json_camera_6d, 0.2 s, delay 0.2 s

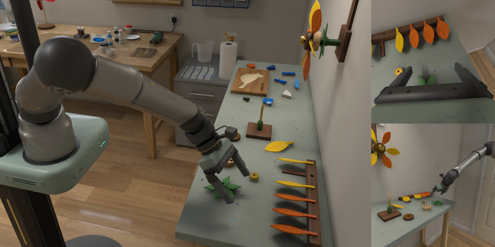R 139 166 850, 56 82 14, -49 46 -74, 110. Camera 658, -1 -85 -53
{"arm": {"position": [0.139, 0.166, 0.850], "rotation": [0.662, -0.347, -0.664, -0.495, 0.463, -0.735], "gripper": 0.110}}

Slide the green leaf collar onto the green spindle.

{"arm": {"position": [0.120, 0.161, 0.881], "rotation": [0.668, -0.342, -0.661, -0.494, 0.460, -0.737], "gripper": 0.053}}
